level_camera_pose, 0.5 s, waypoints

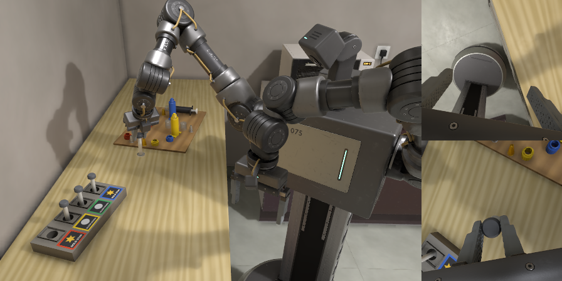R -248 570 1038, -23 89 39, 85 0 52, 25. L 118 529 609, 0 100 0, -81 0 58, 110. Base. Camera 742, 1 49 87, 100 -1 0
R438643509477589539585500552025 L529632402500600500419500558110 B500500500

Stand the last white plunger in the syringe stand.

R417633472456588518539501592000
